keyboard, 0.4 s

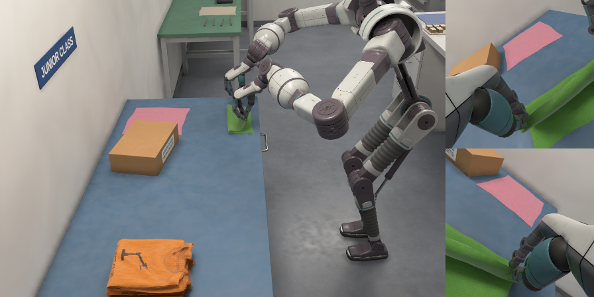R 20 1014 2241, -2 100 1, -100 -2 -3, 0, tips 21 47 153, 34 61 154, 5 60 154. L 58 1003 2001, -1 100 0, 100 1 -4, 0, tips 20 -53 153, 31 -62 155, 6 -64 154. Base. Camera 1892, -2 51 86, 100 4 0

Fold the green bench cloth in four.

R> d11 f19 w1 j1 L> d18 f25 j1
